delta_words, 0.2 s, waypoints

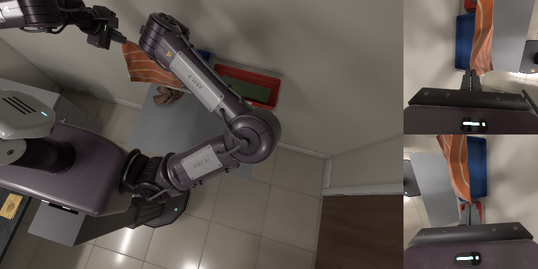R -70 631 465, 0 92 40, 25 -39 89, 2. L -275 631 526, 30 90 32, -26 40 -88, 2. Base. Camera 2041, 0 96 28, 100 0 0

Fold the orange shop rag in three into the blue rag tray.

R right 7 up 1 away 25 tipaway 1 open 1 L right 7 up 1 away 25 tipaway 1 open 1 B500500500
